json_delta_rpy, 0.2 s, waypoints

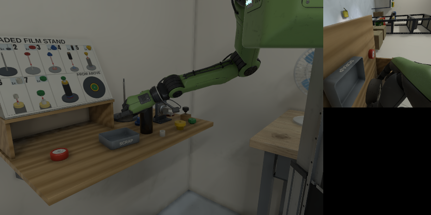R 445 -395 1007, 61 -53 -59, 68 73 4, 34, tips 15 13 124, 15 80 125, 7 45 63, -10 42 56. Base. Camera 288 453 1257, 2 -97 -25, -100 -2 0

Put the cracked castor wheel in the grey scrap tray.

{"arm": {"position": {"x": 16.7, "y": 3.8, "z": -7.6}, "rotation": {"roll": 1.1, "pitch": 3.3, "yaw": -11.9}, "grip": 0.19, "thumb": {"thumb_x": 1.2, "thumb_y": 14.7, "thumb_z": -1.9}, "index": {"index_x": 1.1, "index_y": -13.7, "index_z": -1.8}, "ring": {"ring_x": 0.0, "ring_y": 0.0, "ring_z": -0.1}}}
